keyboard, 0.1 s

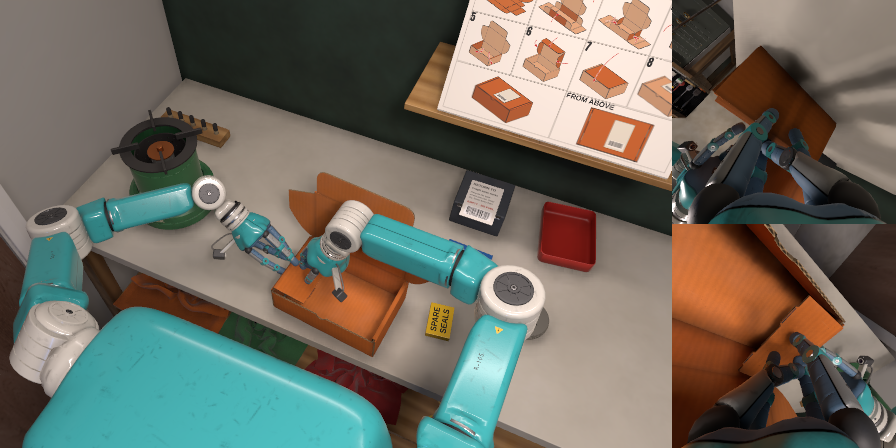R -31 985 623, -30 94 16, -79 -34 50, 0, tips 0 21 111, 18 0 130, 0 25 131, -15 0 130. L -100 1020 671, 70 61 -38, -53 79 31, 0, tips 0 -24 110, 18 0 130, 0 -33 133, -18 0 130. Base. Camera 1945, 1 80 60, 100 -1 0

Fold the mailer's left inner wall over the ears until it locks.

R> f14 w1 i2 q2 j2 ring 1 0 0 L> r1
